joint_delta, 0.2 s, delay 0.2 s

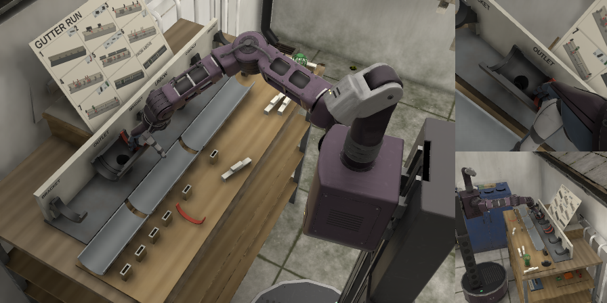R joints 100 31 -121 81 81 -53 70, 592 -142 80, -22 10 -97, 95 -20 -24, 81, tips 13 -18 100, 18 96 100, 4 96 101, -10 97 98, -24 95 81. Torso joints 677. Base. Camera 127 654 1116, 18 -63 -75, -96 -29 2

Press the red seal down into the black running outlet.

R476517510495509531494500t500500500i500500500m500501501r500499500l500500500 B500500500
